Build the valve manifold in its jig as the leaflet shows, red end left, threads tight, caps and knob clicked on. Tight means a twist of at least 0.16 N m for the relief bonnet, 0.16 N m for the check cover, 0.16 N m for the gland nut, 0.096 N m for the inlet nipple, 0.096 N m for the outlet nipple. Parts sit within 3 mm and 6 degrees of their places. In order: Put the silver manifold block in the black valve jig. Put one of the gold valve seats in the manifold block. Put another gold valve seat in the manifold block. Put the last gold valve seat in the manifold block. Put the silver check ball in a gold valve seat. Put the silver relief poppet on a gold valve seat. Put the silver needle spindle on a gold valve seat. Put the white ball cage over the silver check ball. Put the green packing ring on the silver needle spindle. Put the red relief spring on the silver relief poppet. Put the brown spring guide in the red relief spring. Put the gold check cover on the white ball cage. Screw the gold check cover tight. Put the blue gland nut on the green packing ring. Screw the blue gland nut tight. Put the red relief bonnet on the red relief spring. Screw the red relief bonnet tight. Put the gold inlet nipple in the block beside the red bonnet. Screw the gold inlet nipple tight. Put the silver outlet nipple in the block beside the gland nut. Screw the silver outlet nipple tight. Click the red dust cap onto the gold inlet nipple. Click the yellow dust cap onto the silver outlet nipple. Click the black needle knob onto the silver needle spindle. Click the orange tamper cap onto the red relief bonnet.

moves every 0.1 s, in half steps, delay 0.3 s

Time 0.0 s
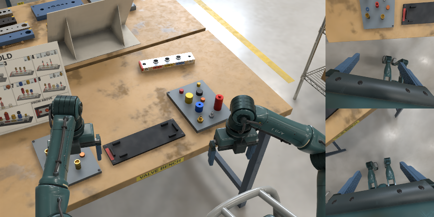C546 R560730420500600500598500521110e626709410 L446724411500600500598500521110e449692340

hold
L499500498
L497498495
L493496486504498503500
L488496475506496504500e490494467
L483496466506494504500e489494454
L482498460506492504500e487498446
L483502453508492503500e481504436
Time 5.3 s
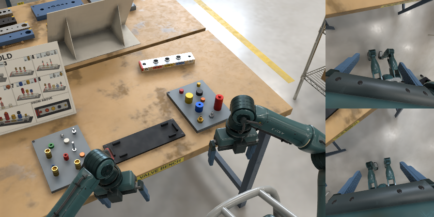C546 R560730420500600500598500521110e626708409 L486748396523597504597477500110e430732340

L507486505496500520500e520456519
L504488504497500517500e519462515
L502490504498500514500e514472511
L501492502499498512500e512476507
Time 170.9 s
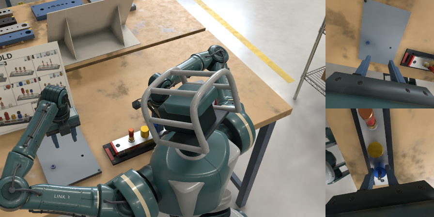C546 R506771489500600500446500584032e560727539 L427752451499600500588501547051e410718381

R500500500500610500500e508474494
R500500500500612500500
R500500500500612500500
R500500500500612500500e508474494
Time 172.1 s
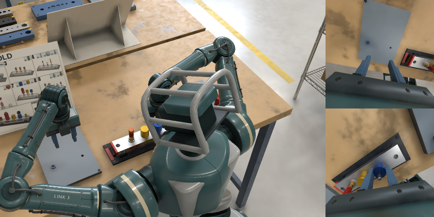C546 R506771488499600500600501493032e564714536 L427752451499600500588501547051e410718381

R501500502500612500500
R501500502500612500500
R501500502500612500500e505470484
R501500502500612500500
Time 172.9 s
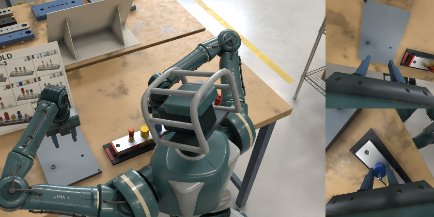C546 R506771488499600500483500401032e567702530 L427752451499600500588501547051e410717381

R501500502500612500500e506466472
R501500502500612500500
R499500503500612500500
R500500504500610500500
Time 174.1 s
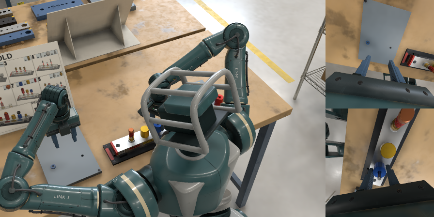C546 R506771489499600500413499550042e568684515 L427752452499600500588501547051e410718381

R500500500499454498500
R500500500500412500500
R500500500500392500500
R502500499500390500500
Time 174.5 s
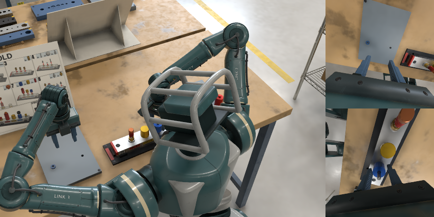C546 R506771489500600500407500536042e568685516 L427752451499600500588501547051e409718381

R500500500500390500500e498532528
R500502500500390500500
R500500500500390500500
R500500500500390500500
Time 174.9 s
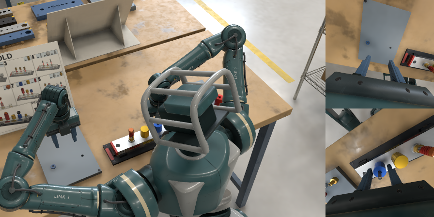C546 R506771489500600500410500457042e568693524 L427752451499600500588501547051e410717381

R499500498500388500500e495528518
R499500498500388500500
R500500500500390500500
R500500500500390500500e495528516
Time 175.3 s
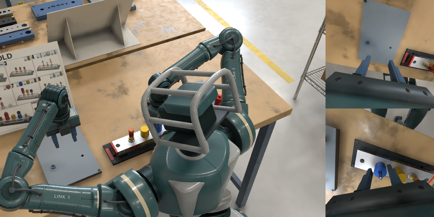C546 R506771489499600500470500405042e567700529 L427752451499600500588501547051e410718381

R500500500500388500500
R500500500500388500500
R500502500500390500500e493526512
R500502500500390500500
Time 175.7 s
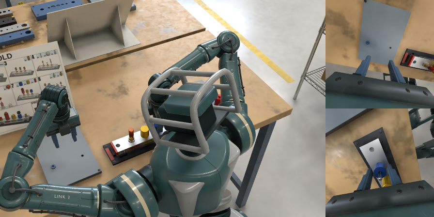C546 R506771489499600500550501414042e566707533 L427752451499600500588501547051e410718381

R500500500500388500500
R502500499500388500500e493524508
R500500500500390500500
R500500500502390499500
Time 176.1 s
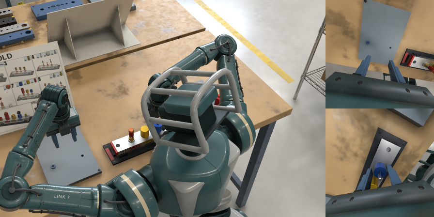C546 R506771489499600500598501479042e564713536 L427752451499600500588501547051e410717381

R500500500500390500500e492524506
R499500498500388500500
R500500500500388500500
R500500500500390500500e490520503
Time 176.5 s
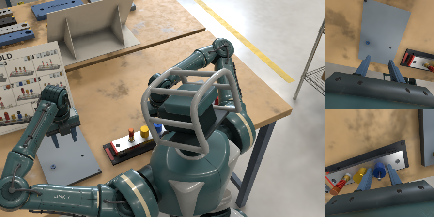C546 R506771489499600500576501565042e563718537 L427752451499600500588501547051e409718381

R500502500500390500500
R499500498502388499500
R500500500502388499500e491520504
R500500500500396500500
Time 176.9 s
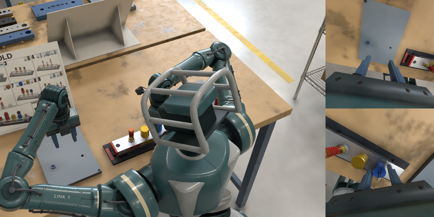C546 R506771489499600500513500599042e561724539 L427752451499600500588501547051e410718381

R500500500500436500500
hold
R500500500500496500500
R500500500500500500460
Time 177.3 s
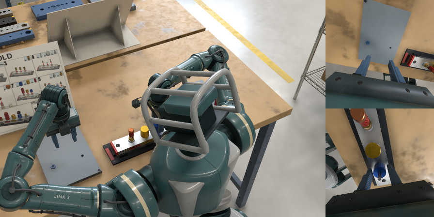C546 R506771489499600500447499585042e560728539 L427752451499600500588501547051e410718381

R500500500500502500460
R500500500500500500463
R500500500500500500500
hold
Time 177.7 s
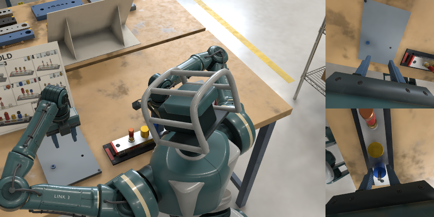C546 R506771489500600500446499584033e560728539 L427752451499600500588501547051e410718381

hold
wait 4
R500500500500546500500
R500500500500592500500e507478496
R500500500500612500500
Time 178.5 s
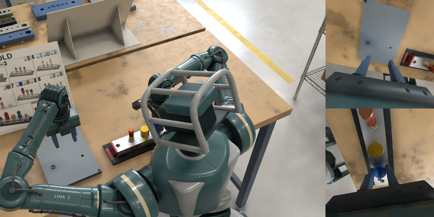C546 R506771489500600500446499584032e560728539 L427752451499600500588501547051e410718381

R500500500500612500500e512474496
R500500500500612500500
R500500500500612500500
R500500500500612500500e508474494
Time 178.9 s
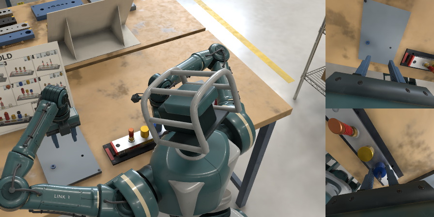C546 R506771489500600500507500600032e561723538 L427752451499600500588501547051e410718381

R500500500500612500500
R500500500500612500500
R501500502500612500500e509474491
R501500502500612500500
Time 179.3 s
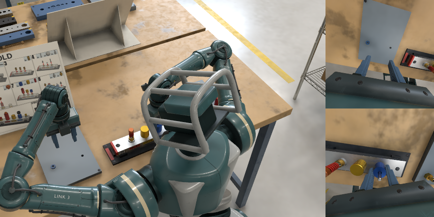C546 R506771489500600500585500553032e563718537 L427752451499600500588501547051e409717381

R501500502500612500500
R501500502500612500500e507472488
R501500502500612500500
R501500502500612500500
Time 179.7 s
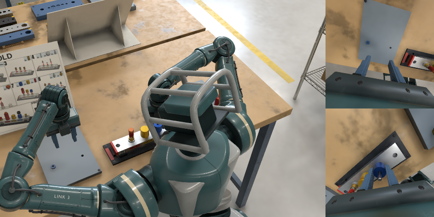C546 R506771489500600500599500483032e564713535 L427752451499600500588501547051e409718381

R501500502500612500500e506470486
R501500502502612499500
R501500502502612499500
R501500502500612500500e506470481
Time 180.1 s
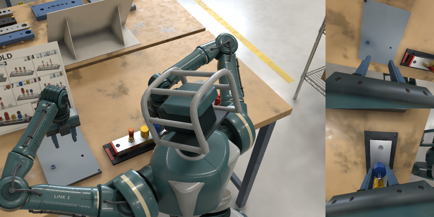C546 R506771488500600500554500416032e566707533 L427752451499600500588501547051e410717381

R501500502500612500500
R501500502500612500500
R501500502500612500500e504466476
R501500502500612500500
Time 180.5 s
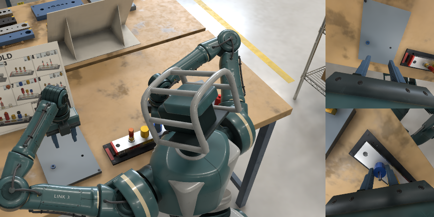C546 R506771488499600500473500404032e567700529 L427752451499600500588501547051e410718381

R501500502500612500500
R499500503500612500500e503464470
R500500504500610500500
R500500504500598500500
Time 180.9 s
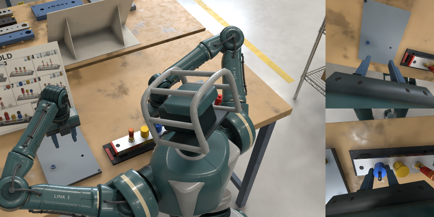C546 R506771488499600500411499455032e568693524 L427752451499600500588501547051e410717381

R500500504502582499500
R500500504502556499500
R500500504502532499514
R500500504502514499510
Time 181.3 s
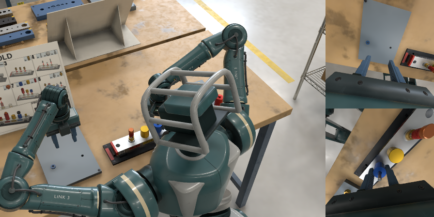C546 R506771488500600500404500529032e568687518 L427752451499600500588501547051e410717381

hold
hold
R500500500500492500500
R500500500500454500500
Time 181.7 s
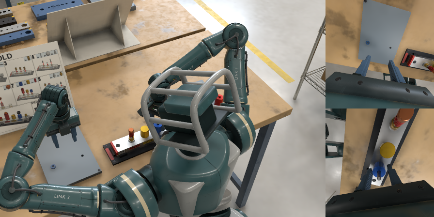C546 R506771489500600500413500549042e568685516 L427752452499600500588501547051e410717381

R501500497500416500500
R501500497500398500500e501530529
R500500500500394500500
R500500500500392500500
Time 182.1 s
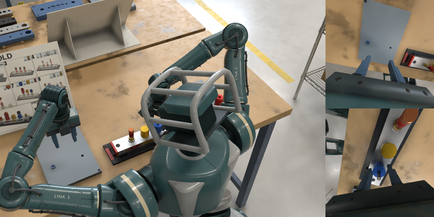C546 R506771489500600500404500528042e568688519 L427752451499600500588501547051e410717381

R500500500500394500500
R500500500500394500500e497528521
R500502500500394500500
R500500500500394500500
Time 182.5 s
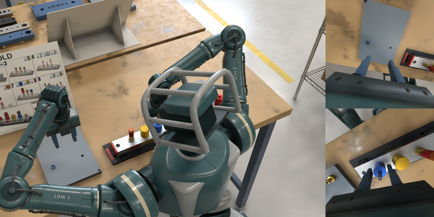C546 R506771489499600500413500451042e568696526 L427752451499600500588501547051e410718381

R500500500500394500500
R500500500500394500500e494526514
R499500498502394499500
R499500498500392500500
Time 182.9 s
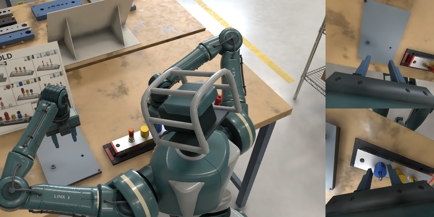C546 R506771489499600500473500404042e567703530 L427752451499600500588501547051e410718381

R500502500499392498500e494528514
R501500502500394500500
R500500500500394500500
R500500500500394500500e494522510
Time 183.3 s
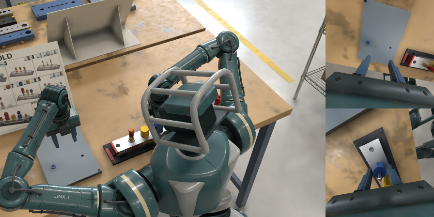C546 R506771489499600500550500414042e565708533 L427752451499600500588501547051e410718381

R500500500500394500500
R499500498500394500500
R500502500500394500500e492524506
R500500500500394500500
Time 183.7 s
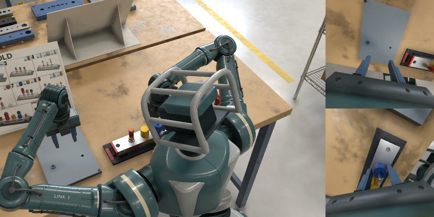C546 R506771489499600500597501475042e564713536 L427752451499600500588501547051e409717381

R502500499500400500500
R500500500500438500500
R500500500502478499500
hold
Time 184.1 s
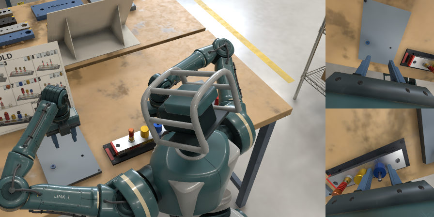C546 R506771489499600500581501558042e563719537 L427752451499600500588501547051e410718381

R500500500500500500460
R500502500500500500460
R500502500500500500460
R500500500500500500467
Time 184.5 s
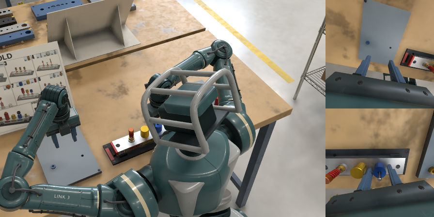C546 R506771489499600501575500566042e562720538 L427752451499600500588501547051e410718381

hold
hold
hold
hold
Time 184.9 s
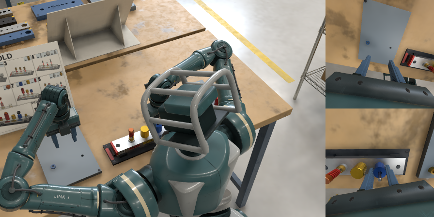C546 R506771489499600501575500566032e562720538 L427752451499600500588501547051e410718381

R500500500500544500500e504484496
R500500500500588500500
R500500500500604500500
R500500500500604500500e507476492
R500500500500606500500
R500500500500606500500
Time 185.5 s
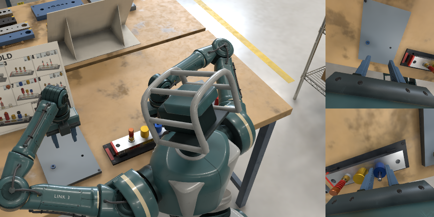C546 R506771489499600501598500521032e563716537 L427752451499600500588501547051e410718381

R500500500500604500500e506474490
R500500500500604500500
R500500500500606500500
R500500500501606502500e509472487
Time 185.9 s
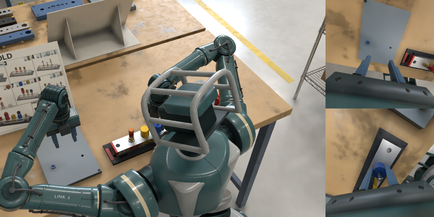C546 R506771489500600501578500438032e564711534 L427752451499600500588501547051e410718381

R498500501501606502500
R499500503500606500500
R499500503501604502500e507470483
R499500503501604502500
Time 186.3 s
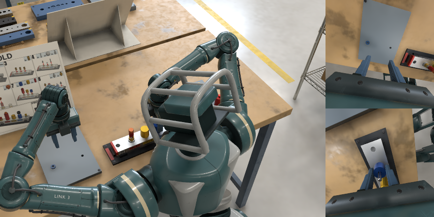C546 R506772488500600500521500402032e566705532 L427752451499600500588501547051e410718381

R499500503501606502500
R499500503500606500500e505468478
R499500503500606500500
R499500503503602501500
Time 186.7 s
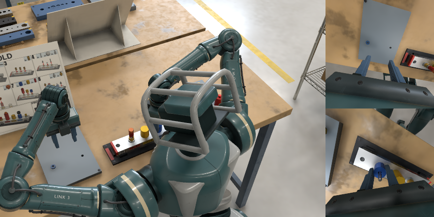C546 R506772488500600500438500422032e567699528 L427752451499600500588501547051e410718381

R500500504502588499500
R500500504500572500500
R500500504500552500500
R501500502500534500500
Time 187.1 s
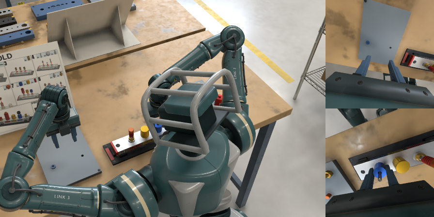C546 R506772488500600500402500479032e567693524 L427752451499600500588501547051e410718381

R500500500502520499500
hold
R500500500
hold
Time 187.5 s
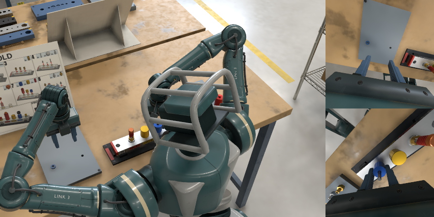C546 R506772489500600500400500500032e568691522 L427752451499600500588501547051e410718381

R500500500500502500514
R500500500500502500510
hold
hold
hold
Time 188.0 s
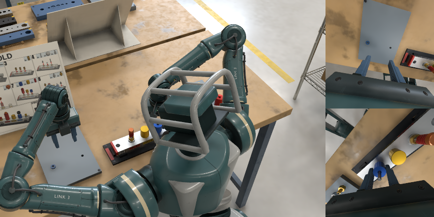C546 R506772489500600501400500501042e568691522 L427752451499600500588501547051e410718381

hold
R500494500
R500486500e508492494
R500464500e517488489
R504442503500498500500e526488489
R516428510500486500500
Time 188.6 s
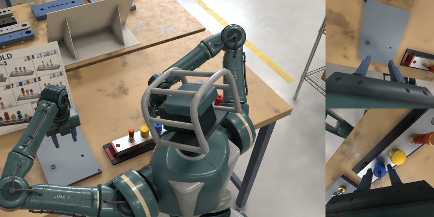C546 R506770489500600501400500501042e568690521 L427752451499600500588501547051e410718381

R535428521500470500506
R556446532500454500500
R571466541500440500500
R579480546499434498500
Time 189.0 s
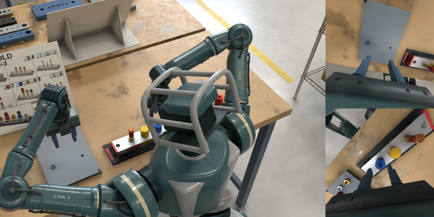C546 R508758490500600501400500494042e578690520 L427752451499600500588501547051e410718381

R581486547499432498500
R581492547502432499500e583566506
R581496547502432499500e580568499
R581500547501432497500e573574495
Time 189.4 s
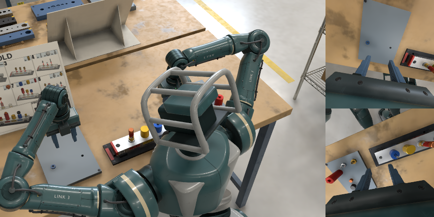C546 R524751499499600500412499452048e597702525 L427752451499600500588501547051e410718381

R579504548501432497500e569576490
R579506548501432497500
R578508544502434499500
R559510533500450500500
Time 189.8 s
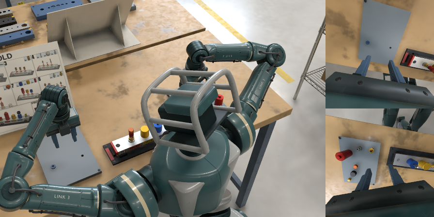C546 R543750510499600500452500412048e613718524 L427752451499600500588501547051e410718381

R537508522501470497500
R524506517501478497500e519510484
R521506514501480497500e518502482
R517504512500484500500e515506486
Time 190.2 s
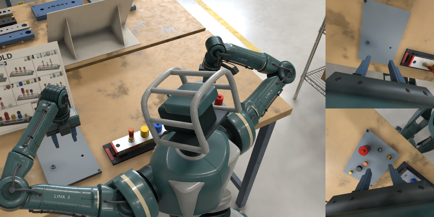C546 R556752517499600500487500401048e623731520 L427752451499600500588501547051e410718381

R508504507500492500500e509502491
Re503496496
hold
hold
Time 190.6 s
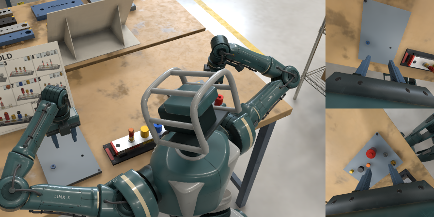C546 R559753520499600500499500400048e626732517 L427752451499600500588501547051e410718381

hold
hold
R498498501 B499501498
R494500505500498500500 B499502495
R491500509500496500500 B499503492
